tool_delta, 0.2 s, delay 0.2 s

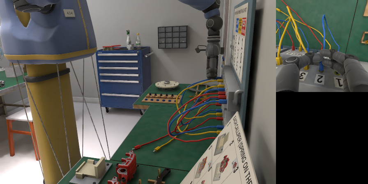R 353 276 1092, -4 99 -11, 28 12 95, 0, tips 0 -9 159, 15 3 158, -15 10 162. Base. Camera 499, -1 29 96, 100 5 0

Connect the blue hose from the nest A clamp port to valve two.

R487498499500500501500t500505497i500499499m500493497 B500500500
